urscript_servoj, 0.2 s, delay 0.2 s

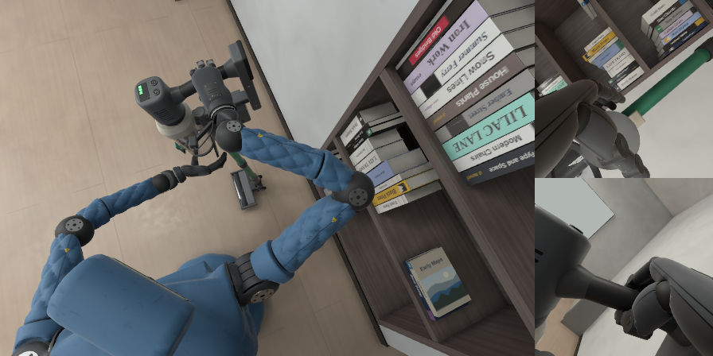R joints -13 120 53 121 48 -54 71, 619 -296 1159, 69 -9 -71, 72 9 69, 2, tips 16 35 120, 24 54 123, 6 53 121, -13 53 119. L joints 87 -8 -118 59 -111 -28 106, 595 -260 759, 74 -67 -4, 68 74 4, 96, tips 17 13 122, 29 -106 123, 6 -107 125, -18 -107 121. Torso joints 199. Camera 150 -235 1776, 25 -19 -95, -37 -93 8
servoj([-0.2342, 2.0871, 0.9228, 2.1078, 0.8376, -0.9440, 1.2328]) # right
rq_move(250) # right
set_thumb([0.016, 0.035, 0.120]) # right
set_index([0.024, 0.054, 0.123]) # right
set_middle([0.006, 0.053, 0.121]) # right
set_ring([-0.013, 0.053, 0.119]) # right
servoj([1.5257, -0.1357, -2.0549, 1.0233, -1.9297, -0.4829, 1.8539]) # left
rq_move(0) # left
set_thumb([0.017, 0.013, 0.122]) # left
set_index([0.029, -0.106, 0.123]) # left
set_middle([0.006, -0.107, 0.125]) # left
set_ring([-0.018, -0.107, 0.121]) # left
set_torso([0.199])

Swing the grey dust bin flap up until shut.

servoj([-0.2280, 2.0883, 0.9249, 2.1021, 0.8540, -0.9402, 1.2212]) # right
rq_move(255) # right
set_thumb([0.021, 0.057, 0.111]) # right
set_index([0.023, 0.038, 0.116]) # right
set_middle([0.006, 0.052, 0.121]) # right
servoj([1.4822, -0.0732, -2.0063, 1.0297, -2.0494, -0.5226, 1.9058]) # left
